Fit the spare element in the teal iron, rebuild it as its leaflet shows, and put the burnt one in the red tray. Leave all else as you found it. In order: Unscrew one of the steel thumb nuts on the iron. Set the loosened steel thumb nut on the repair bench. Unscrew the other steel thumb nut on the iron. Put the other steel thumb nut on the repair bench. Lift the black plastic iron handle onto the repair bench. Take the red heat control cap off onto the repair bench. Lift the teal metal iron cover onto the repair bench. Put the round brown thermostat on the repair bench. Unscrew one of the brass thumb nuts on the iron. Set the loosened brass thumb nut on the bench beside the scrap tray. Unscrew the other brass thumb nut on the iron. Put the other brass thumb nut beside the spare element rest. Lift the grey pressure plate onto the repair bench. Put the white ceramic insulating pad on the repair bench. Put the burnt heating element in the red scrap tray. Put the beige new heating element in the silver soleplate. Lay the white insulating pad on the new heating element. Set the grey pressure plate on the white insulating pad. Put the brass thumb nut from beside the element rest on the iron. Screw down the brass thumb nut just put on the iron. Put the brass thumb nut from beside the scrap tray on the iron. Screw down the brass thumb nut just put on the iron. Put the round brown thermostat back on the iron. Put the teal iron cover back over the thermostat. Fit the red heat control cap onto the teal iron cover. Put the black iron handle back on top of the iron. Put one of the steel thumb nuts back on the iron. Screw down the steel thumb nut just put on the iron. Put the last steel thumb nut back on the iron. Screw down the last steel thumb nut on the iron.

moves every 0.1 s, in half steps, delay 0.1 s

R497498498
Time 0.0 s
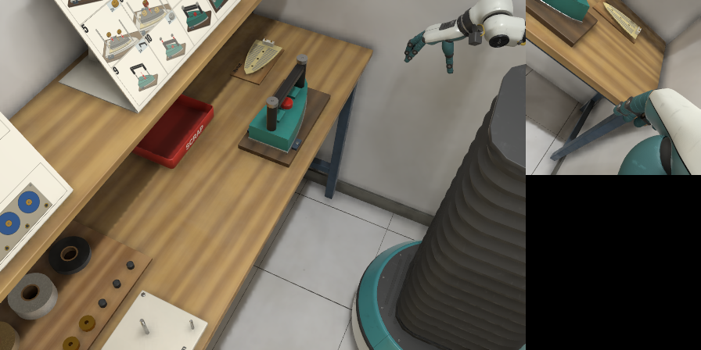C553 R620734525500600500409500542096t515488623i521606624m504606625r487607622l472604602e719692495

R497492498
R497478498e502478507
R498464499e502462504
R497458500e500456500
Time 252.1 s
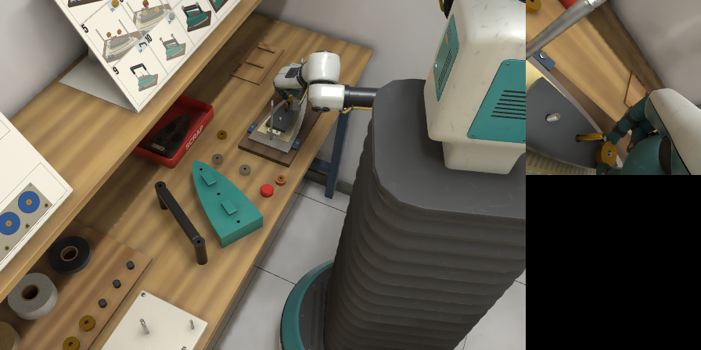C553 R526748503522595523427500568011t514528623i515564625m506544568r490540560l479539554e611703457

R495498504501604498500t503514496i502485495m500500497l500500498
R497498500501570498500t503515496i502484495m500500497r500501498l500501498
Rm500500497r500501498
hold
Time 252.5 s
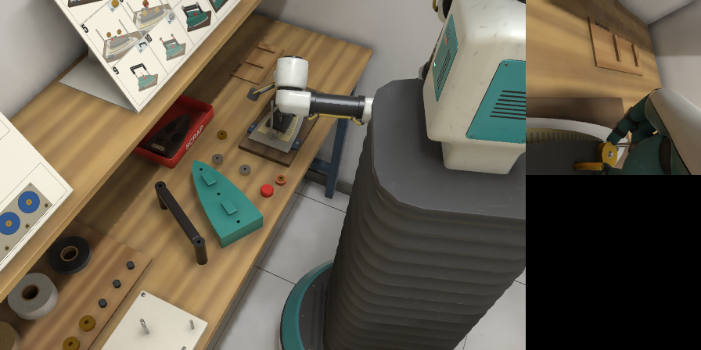C553 R525748503531595510469500595010t513528624i515563625m506544564r490541558l479540552e596705454

hold
R500498497500498500500t502508498i501492498m500501500
R500498497500490500500t500499500i500499500m500500501r500500501
R501498496500454500500t500498500i500502500
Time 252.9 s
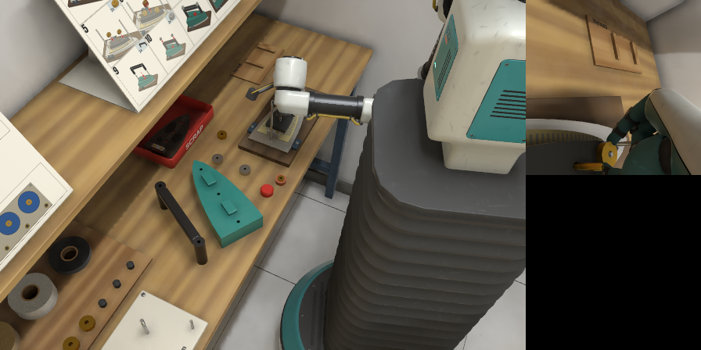C553 R525748503531595511466500594012t514528624i515564625m506544563r491541557l479540552e597705454

R505498494500416500500t500496500i500504500
R508498493500392500500
R508496496500386500500
R505496496499384502500i500502500m500500503r500500502l500499502
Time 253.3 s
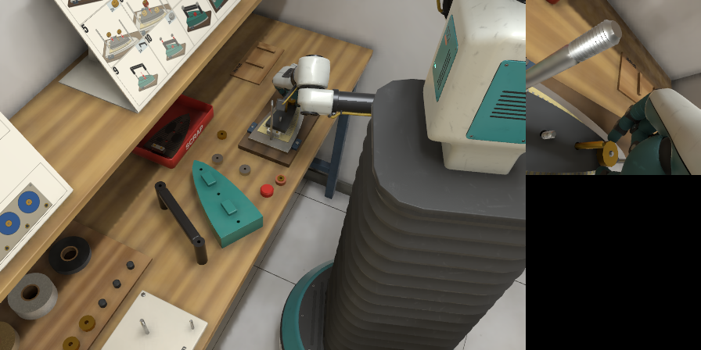C553 R526749503519594527416501555017t514524624i515568625m506544564r491541558l479540552e615702459

R504496498499394502500t501499500i500502500m500500506r500499504l501498503
R502496497500430503500m500499507l500499505
R500496497500468503500t501499501i500501500m500500506
Rm500500504r500500502l500500502
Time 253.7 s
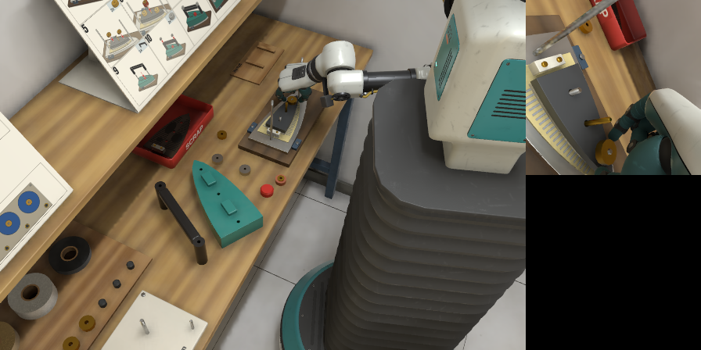C553 R526748503503594533400500508018t514523624i515570625m506543570r491540561l479539556e626696473

Rl500500502
Rm500500502r500500502
Rt501506500i500496500r499500503l500500502
R498498499498502499500
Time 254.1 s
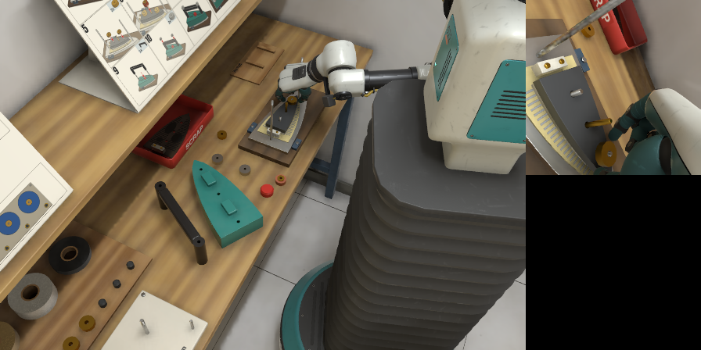C553 R526748503502594533400500507019t514523625i515570625m507543574r491540564l478539558e627695474

R498498499498504499500t500506500i500496500
R497498498500504500500t500505500i500496500
R497498498502506501500t500500499i500496500
R497498498501508498500t501506498i501495499m500501500
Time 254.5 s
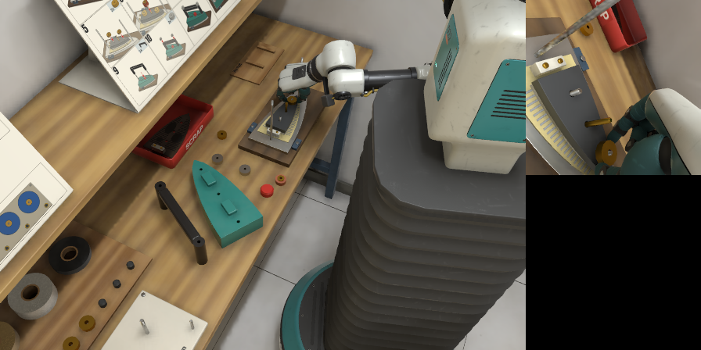C553 R526748503503595532400500510012t515528625i515566626m507543574r490540566l478539559e627695473

R496498499501532498500t502513496i502489497m500500497r500501498l501501498
R494498501500568500500t502516496i502487496r500500497
R493498500500596500500t502514497i501489497m500500497l501501497
R492498501501606498500t502515496i501488496m500500497r500500497
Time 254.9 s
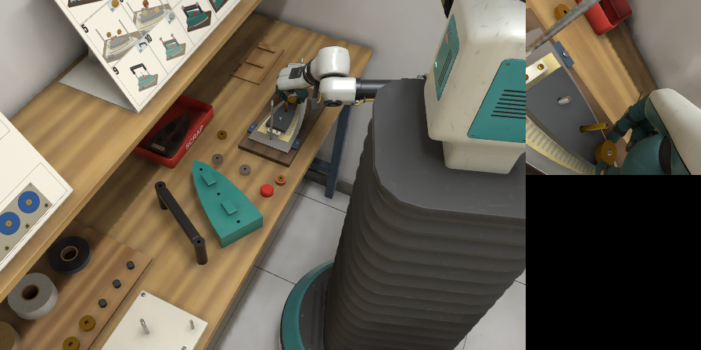C553 R526748503515595528412500547010t515529624i516565625m507543571r490540563l479540557e618701462

R492498501501610498500t502516495i501486495m500500497r500500497l500500498
R492498504501610498500t503517495i502485495m500500497l500500498
R495496504503588500500m500500497r500500497l500500498
R496496502503546500500t505517495m500500497l500501498
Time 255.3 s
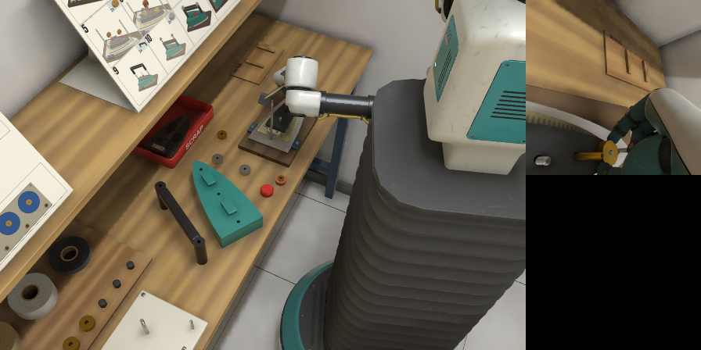C553 R526749503530595512463500593011t512529624i516565625m507543568r490540560l479540555e598705454

hold
Rt506518495i502487496m500500497r500501498l500501498
hold
Rt504511497i501492498
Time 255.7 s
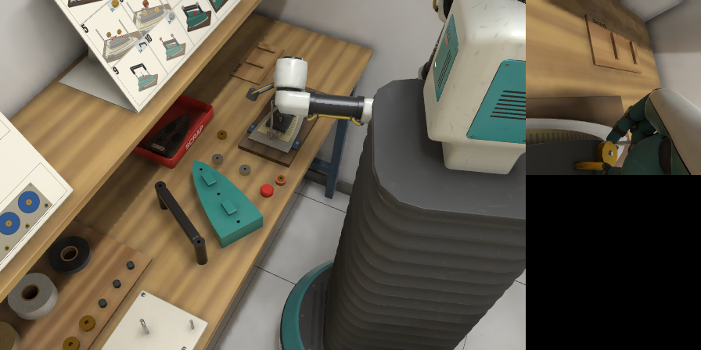C553 R526748503531595511468500595010t514529624i516565625m507543564r490541557l478541552e596705454

Rt501504499i500497499m500500501r500500501l500500501
Rt499499500i499501500m500500502r500499501
Rt500497500i500503500
Rt500496500i500504500
hold
Rt500496500i500501500m500500501r500500501l500499501
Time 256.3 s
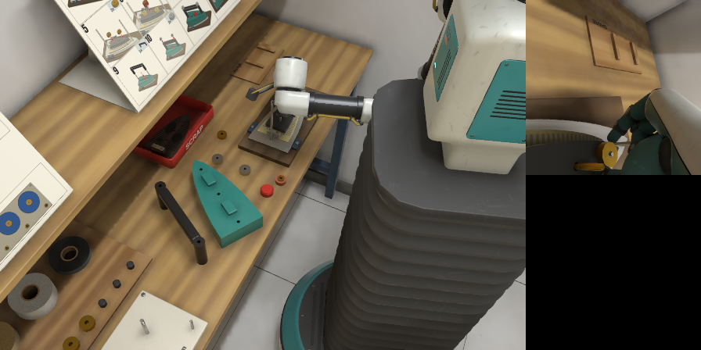C553 R525748503531595511468500595016t513525624i516568625m507543566r490540558l478541553e596705454

Rt501498500i500501500m500500505r500500503l501498503
R501496498i499501500m500500506r500500504
R501486498i499502500m500500506r500499503l501499503
R500476497t501500500r500500502l501499502
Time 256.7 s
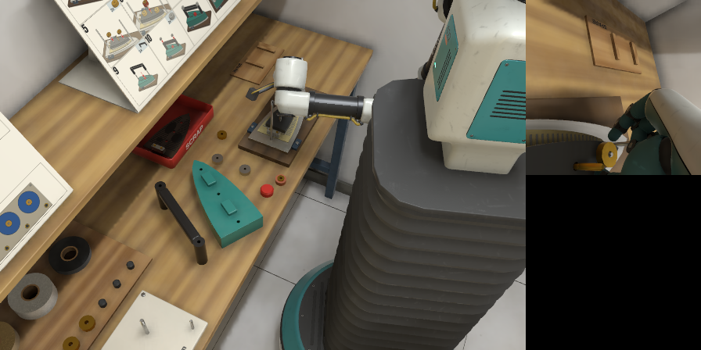C553 R526748503531595511468500595019t514523624i515570625m507543571r490540562l479539556e596705454

R500470497i500501501m499500502r500500502l500500502
R500474497m499500502r500500502l500500502
R500482497r500500502
Rr500500502
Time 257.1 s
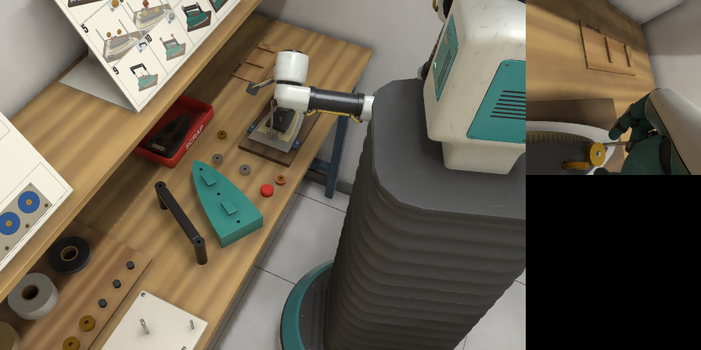C553 R526743503531595511468500595020t515523624i515572626m506543574r490540565l479539559e596705454

Rl500500501
Rr500501501
hold
Rt500499500i500501500
Rt500492501i501510501m500501511
Rt500479502i504522501m499515535
Rt500471500i507529499m498537547
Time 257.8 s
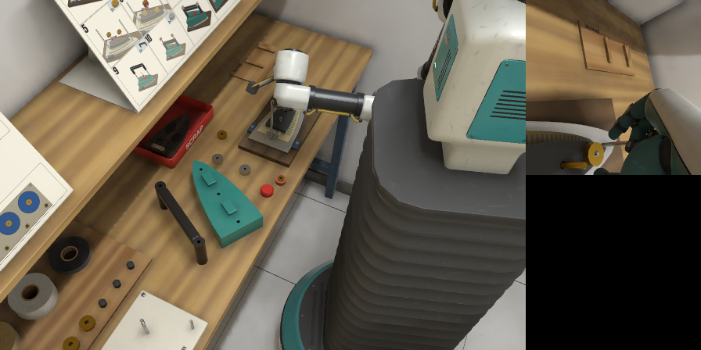C553 R526743503531595511468500595027t515519625i516578627m506543581r490540566l478539560e596705454

Rt501473497i506523497m500558538
Ri505513497m502550517
Rm502530503
Rm501511499
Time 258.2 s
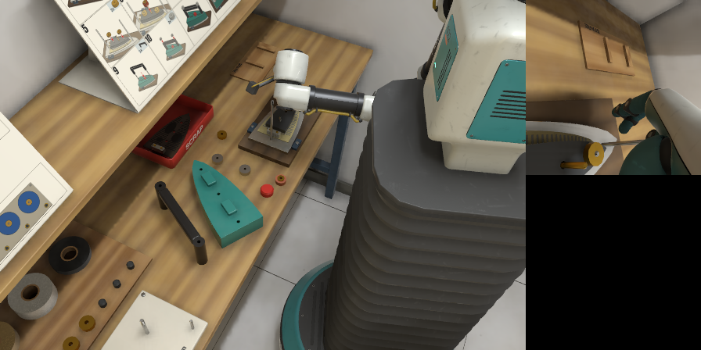C553 R526743503531595511468500595096t515489623i523602625m506600626r490540566l478539560e596705454

hold
hold
hold
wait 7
R496488489493486500500t500511502i500495500m500494500
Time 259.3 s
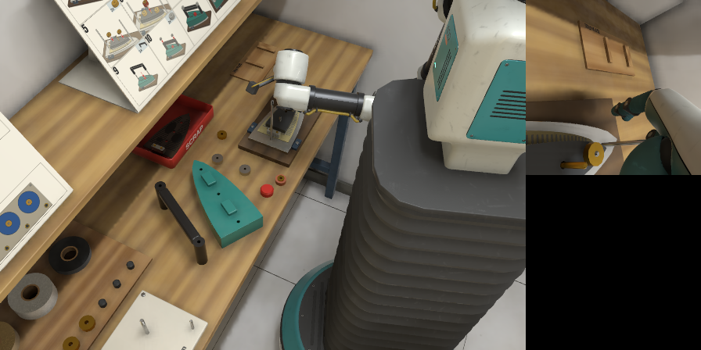C553 R526743503531595511468500595096t515488623i523603625m506606625r490540566l478539560e596705454

R489478479484468501500t500518502i500489500m500488500
R475474466479448501500m500488500
R459480458476436505500t500512500m500488500
R437494454477428507500t499511500i500492499m500488500
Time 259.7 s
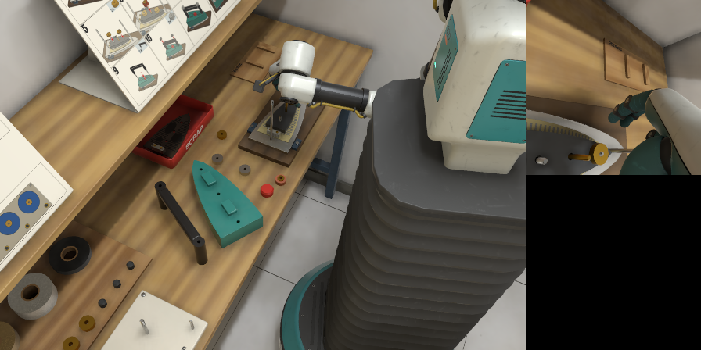C553 R521739497527596507440511580072t516505625i523592625m506593625r490540566l478539560e598705455

R422508458480426510500t499513500i500488500m500488500
R411520462483424512500t500512500i500488500m500488500
R410528467485426513500t500504500i500488500m500488500
R409532468485424513500t500502500i500495500m500495500
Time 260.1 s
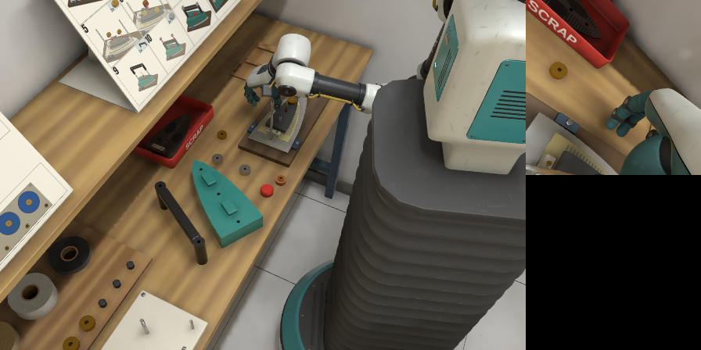C553 R504743490517598507409513539045t515518625i523578625m506578625r490540566l478539560e594705458

R409534468485424513500t500502500i500495500m500495500
R410532469486426515500t501506499m500497499
R413530472488430516500t502523494i499489498m500488497r500500498l501501498
R428524475489442514500t501509498i500495499m500495499r500500499l501500499
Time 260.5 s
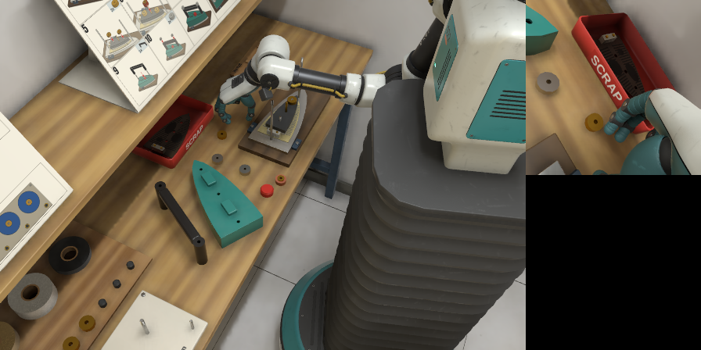C553 R486750484505600503401506488031t516525624i523572625m506571624r490540566l479539559e583702464

R446518482492456511500t499495501i501501500m500502501r500500501l501500500
R472510491495474506500r500500501l500500501
R490502497
hold
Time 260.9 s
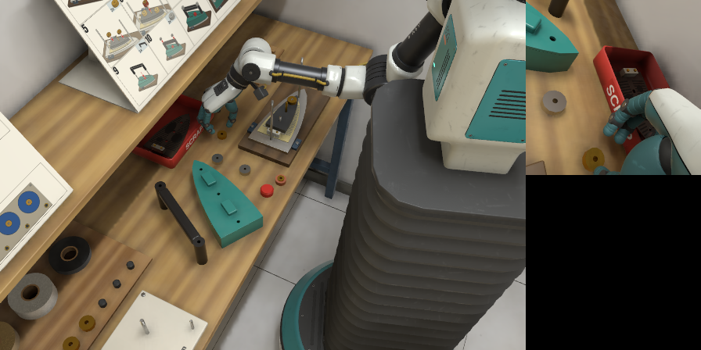C553 R478753482500600500406500467036t515522624i524572625m506573625r490540566l479539559e576700467

Rm500501500
hold
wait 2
R502496497
R504496498
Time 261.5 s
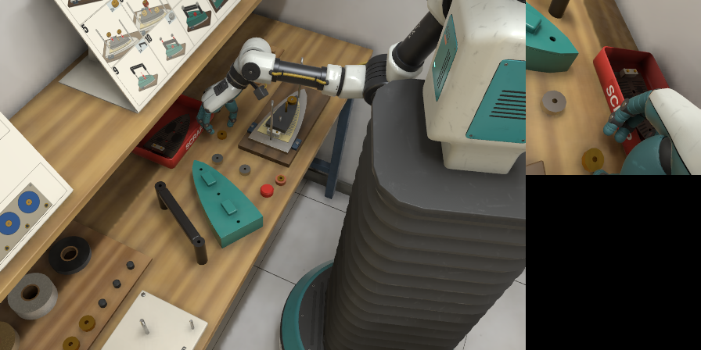C553 R478753482500600500406500467038t515520624i524573625m506573625r490540566l479539559e576700468

hold
hold
hold
R501514498
R501532498
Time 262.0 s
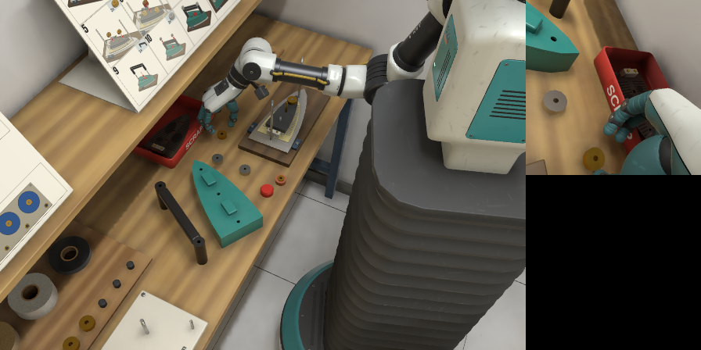C553 R479753482500600500406500467038t515520624i524573625m506573625r490540566l479539559e576700468

R500538497
R500528497
R501516498
hold
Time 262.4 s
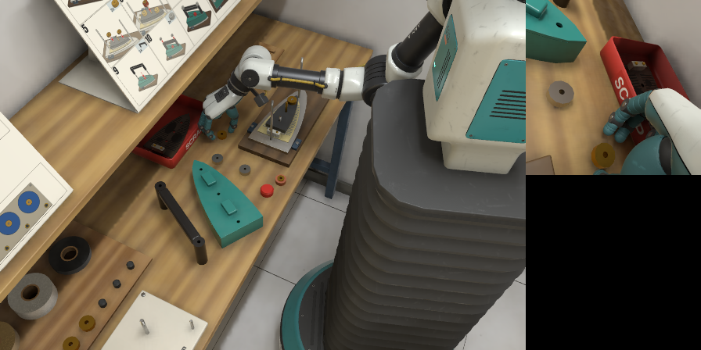C553 R479760482500600500406500467038t515520624i524573625m506573625r490540566l479539559e575700467

hold
hold
Rt500511500i500489500m500488500
Rt501505499i499499500m500498499
Rt500504500i499497500m500497500
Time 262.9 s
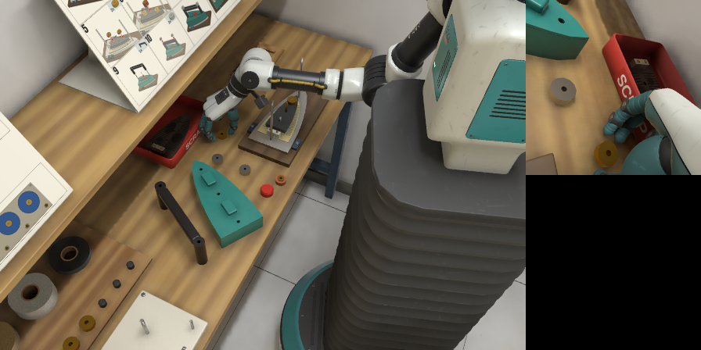C553 R479760482500600500406500467028t515525625i524568625m506568626r490540566l479539559e575700467

Rt500504500i500495500m500495500
Rt500503500i500496500m500496500
Rt500504500i500495500m500495500
Rt500504499i499499499m500499499
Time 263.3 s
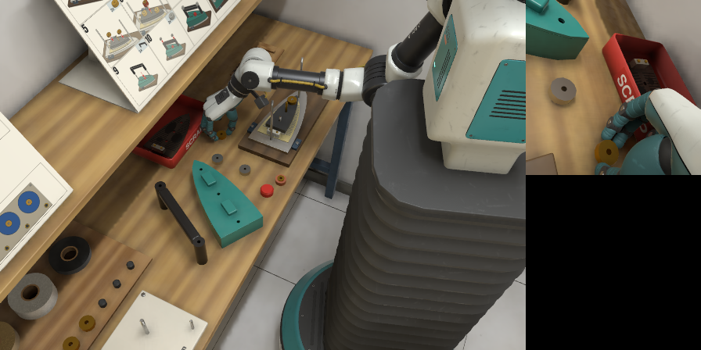C553 R479760482500600500406500467022t515528625i524565625m506565625r490540566l479539559e575700467

Rt501511497i499496499m500496498r500500498l500500498
Rt502517495i499493498m500493497r500500497
Ri499492498l501500497
R500492497i499491497m499491497r500500497
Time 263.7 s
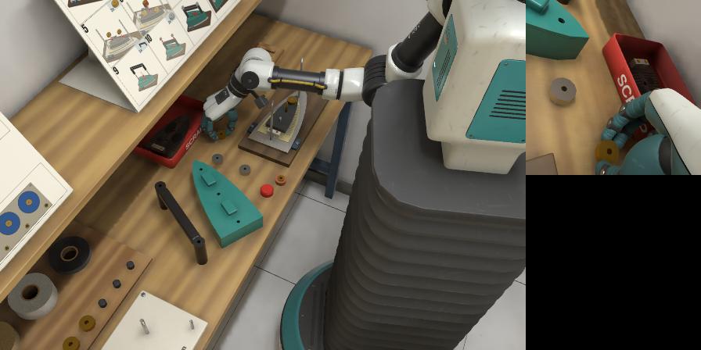C553 R479760482500600500406500467019t515531624i524565625m506565625r490540564l479539558e575700467

R500484497r500500497l501501498
R500472497t501515495l500500498
R501464498t501516495i499492498r500500497l500500498
R501468498
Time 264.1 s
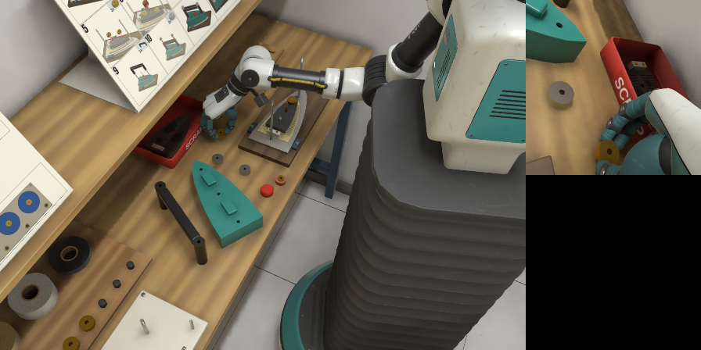C553 R478757482500600500406500467019t515530624i524564625m505564625r490540561l479540555e576700467

R501482498m500493497r500501497l500501498
hold
R501496498
Rr499501498l500501498
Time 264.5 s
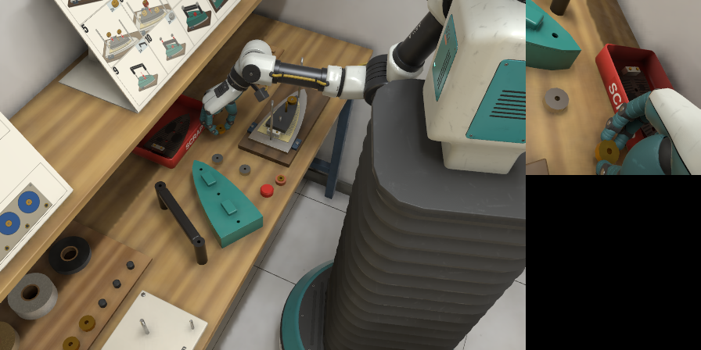C553 R479754482500600500406500467018t515531624i524564625m505564625r491541558l479540553e576700467

R500496497500502500500
R491490488500516500500
R483484479500530500500
R479480471500538500500r500501499
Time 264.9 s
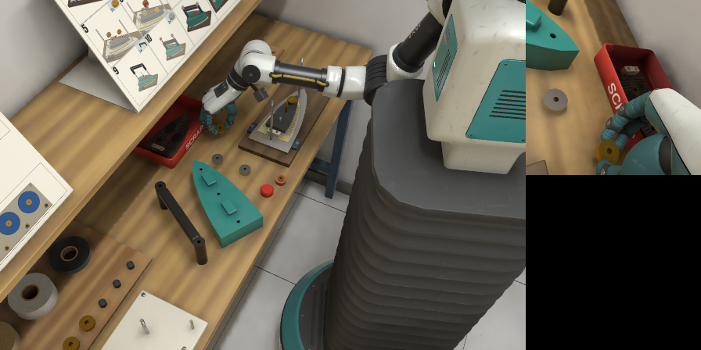C553 R477754481500600500404500474018t515531624i524564625m505564625r490542556l478541551e575701464

R479482474502536501500
R488488483502522501500
hold
hold
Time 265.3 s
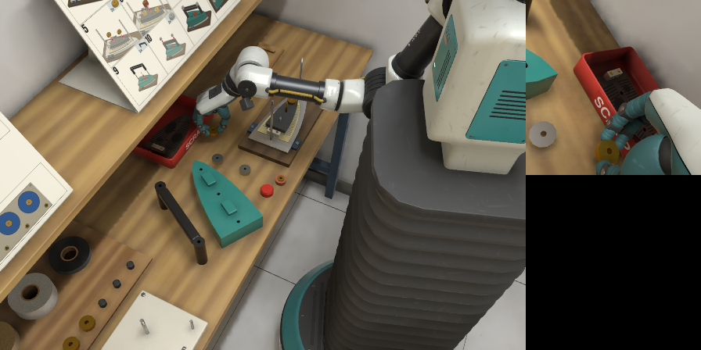C553 R474751477500600500400500493018t515531624i524564625m505564625r490542556l478541551e574702457

R500496500500500500500
R501496498
B499503498
B497513491
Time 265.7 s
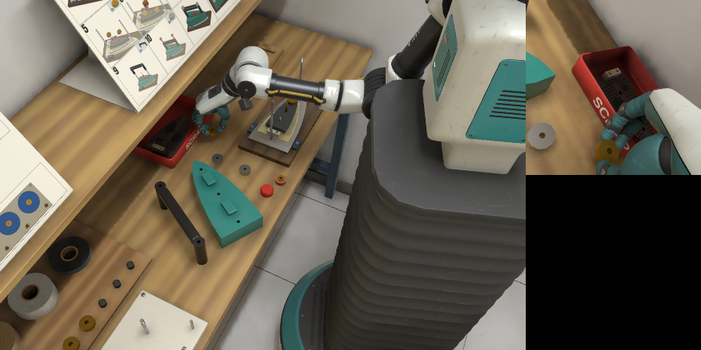C553 R474751477500600500400500493018t515531624i524564625m505564625r490542556l478541551e574701457

B495526481
B493537473
B491544468
B490548466
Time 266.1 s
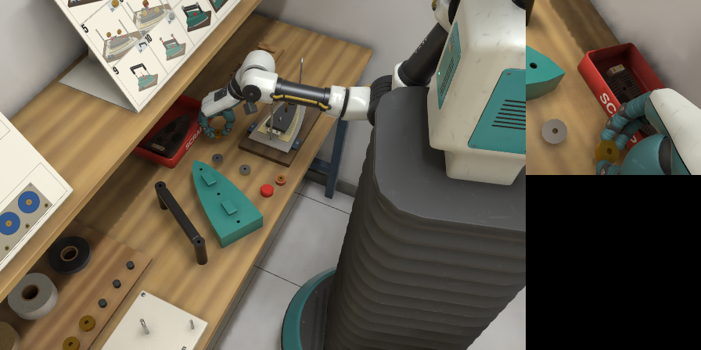C553 R480751472500600500400500499018t515531624i524564625m505564625r490542556l478541551e579702443

B491546467
B492540471
B494530478
B497516488
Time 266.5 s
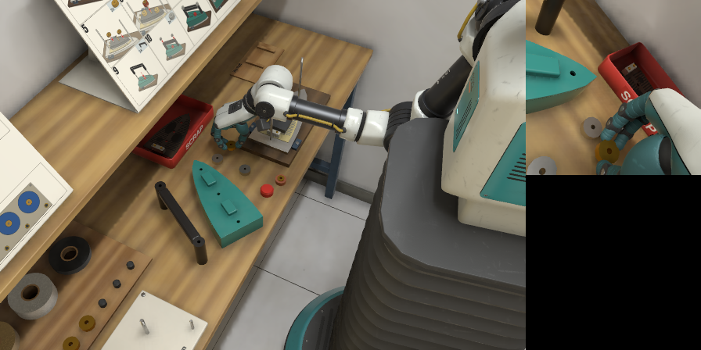C553 R488751462500600500400500509018t515531624i524564625m505564625r490542556l478541551e584701428

hold
hold
hold
hold
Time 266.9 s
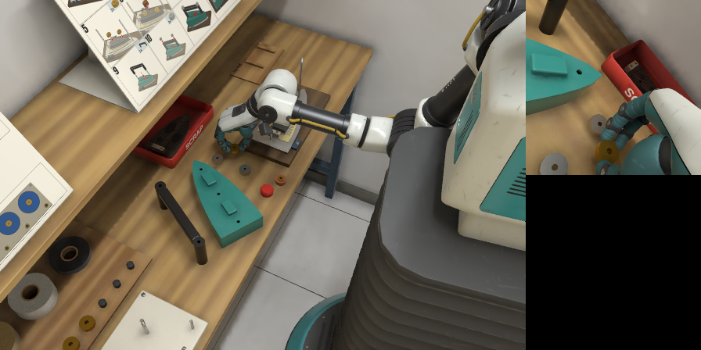C553 R489751463500600500400500510018t515531624i524564625m505564625r490542556l478541551e584701427

hold
hold
hold
hold
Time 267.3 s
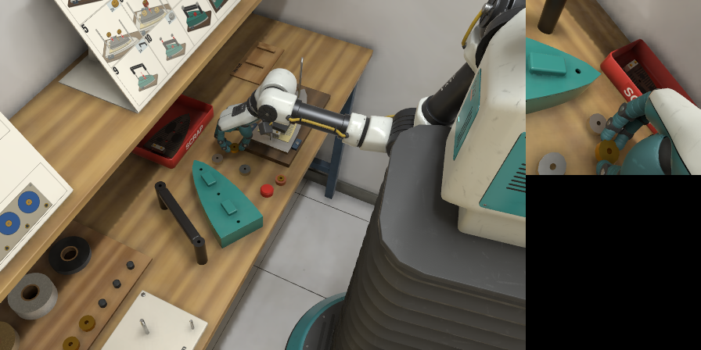C553 R489751462500600500400500510018t515531624i524564625m505564625r490542556l478541551e584702426

Ri498491497m501494498r500501500
hold
hold
R505480516501488498500
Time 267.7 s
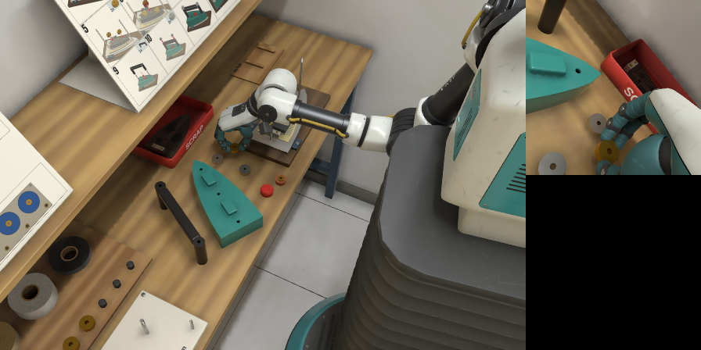C553 R489751462500600500400500510019t515531624i524564625m506564625r490543556l478541551e584702426

R513466540501474498500
R529460570500460500500
R548464582497452500500
R571470579497452500500
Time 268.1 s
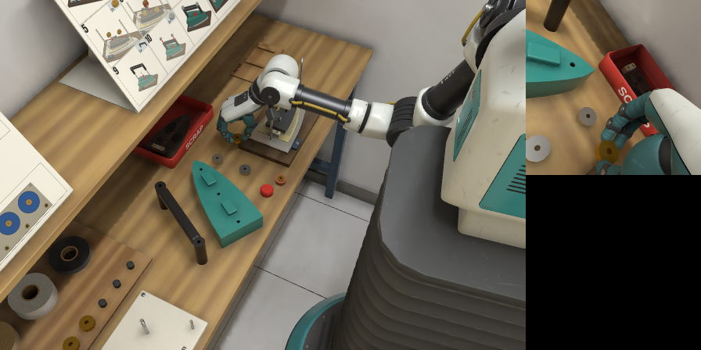C553 R493746472501600501400501491019t515530624i524564625m506564625r490543556l478541551e588698443

R588474567499454502500
R598482550499456502500
R596486536499460502500
R573496520500466500500
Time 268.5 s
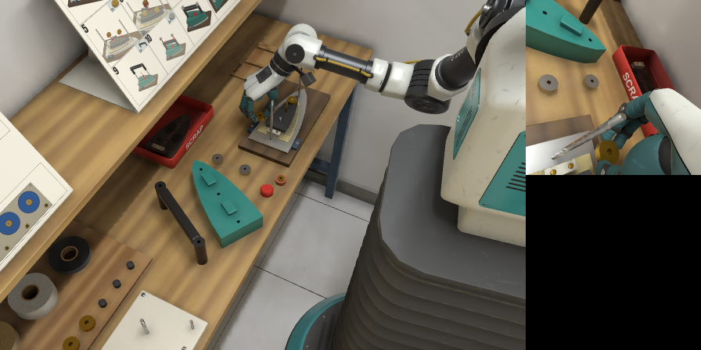C553 R507742484500600500407500464018t515531624i524563625m506564625r490543556l478541551e600692458

R544504508500476500500
R519506502498486499500
hold
hold
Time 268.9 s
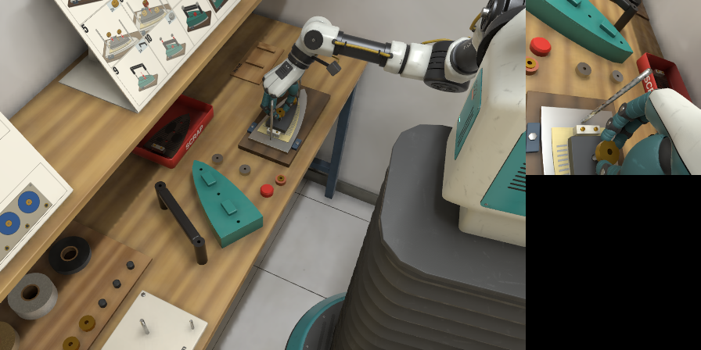C553 R518743486500600500415500447018t515531624i524563625m506564625r490543556l478541551e608687466

R501498498
hold
R501500498
R500504497
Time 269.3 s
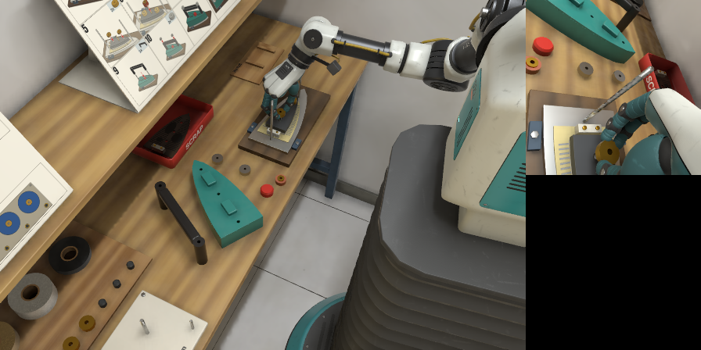C553 R518743487500600500415500447018t515531624i524563625m506564625r490543556l478541551e608687466

R499508494
R501510496
R501512498
R501514498
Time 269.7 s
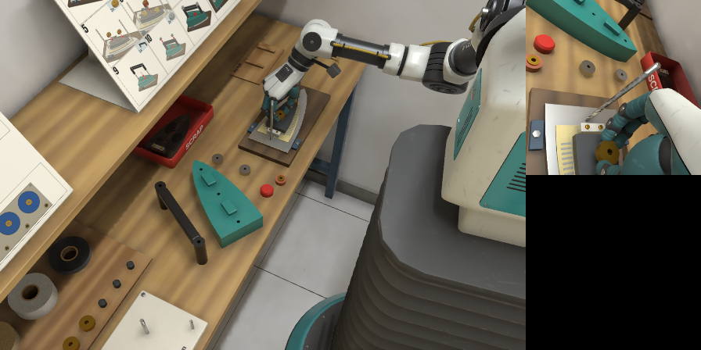C553 R518746486500600500415500447018t515531624i524563625m506564625r490543556l478541551e607688465

R500510497
hold
hold
R501500498503534500500
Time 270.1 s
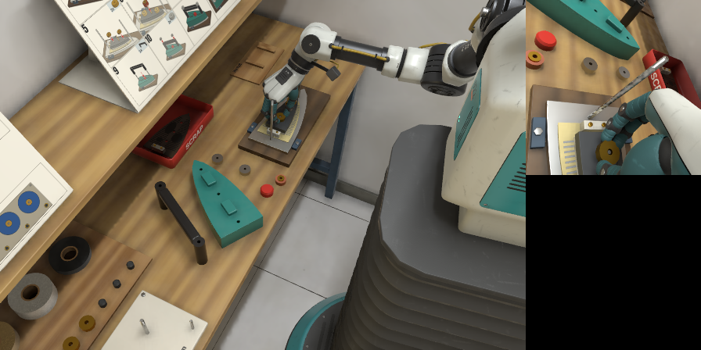C553 R518747486500600500415500447018t515530624i524563625m506564625r490543556l478541551e606689464

R501500498501568498500
R501500498500586500500
R501500498502588501500
R500500497502588501500
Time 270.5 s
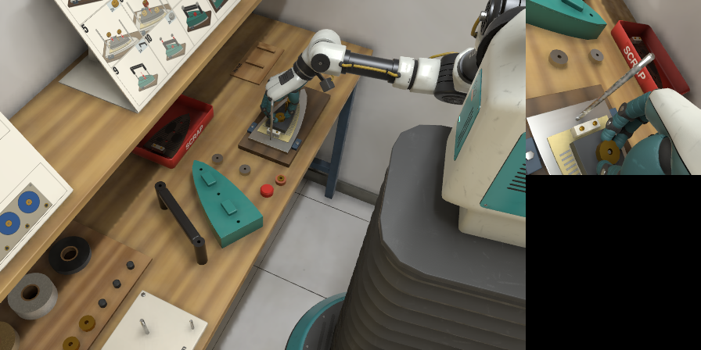C553 R518747486500600500401500488018t514531624i524563625m506564625r490543556l478541551e613691460

R500500497502582501500
R500498497500556500500
R500498500501526498500
R500500500t504515496m500492497
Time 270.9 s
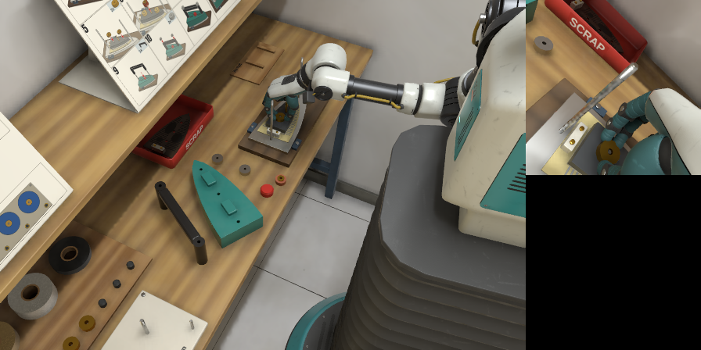C553 R518747486500600500406500534018t514531624i524563625m507564625r490543556l478541551e615698447

hold
hold
R498502499t501508498i499496499m500496499
R496506499t499500500i500499500m500500501
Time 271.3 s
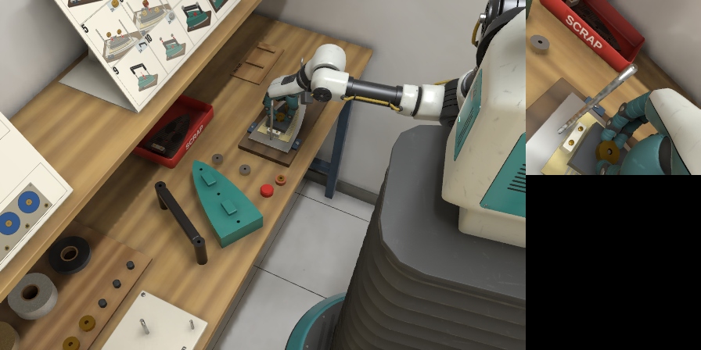C553 R518747486500600500406500534019t515530624i524563625m507564625r490543556l478541551e615698447

R494504501t499498500i500502500m500502500
R493502502500500497500t500497500i500505500m500505500
R490500503498500493500t500490499i500512500m500511499r500499502l500499501
R489500502496500489500t500482499i500518500m500516500r500496503l501497503
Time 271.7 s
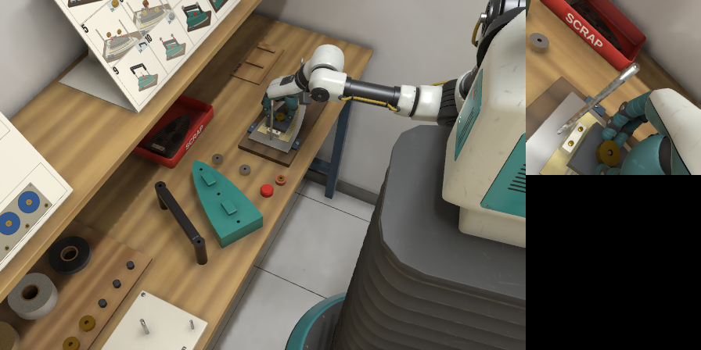C553 R517748487502600500406502534030t515524624i524568625m507569625r490543556l478541551e612698447

R487500500495500486500t500481499i500514500r500499505l500498505
R490504500495500484500t500491500i500511500r500499503
R489504502495500484500t501499500i500503500r500501505l500500502
R492504501493500482500r500499505l500501503
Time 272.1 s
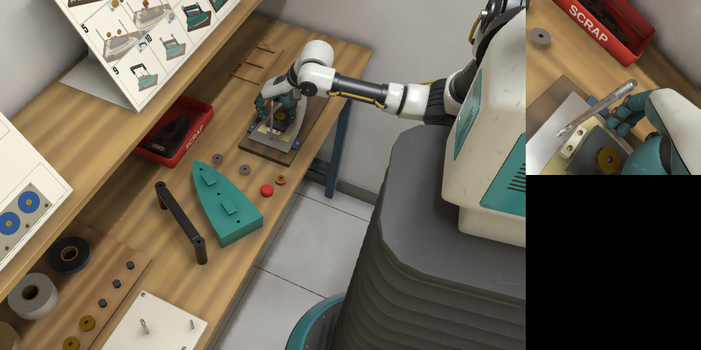C553 R516749487512599496407513534058t515509624i524583625m507582625r490541561l478539556e604698447

R493504500494500485500i500499500r500499505
R491502498496500489500r500500502
R480500490499500494500r500500501l501500501
R465496483
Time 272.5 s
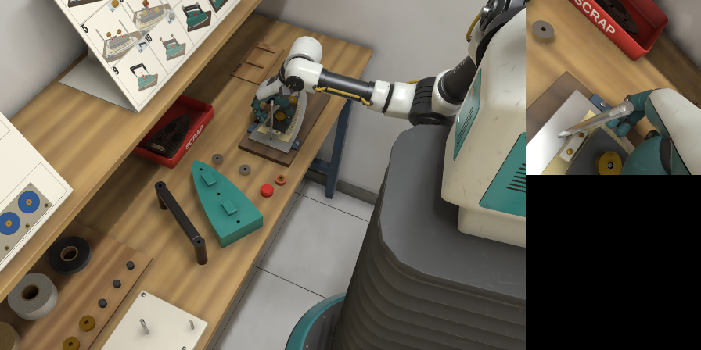C553 R514751487520598492408521533057t515511624i524583625m507582625r490540566l478540558e599698447

R458496488t500501501l501500501
R456496504l500499501
R469496524t499505500
R484496538t497507500
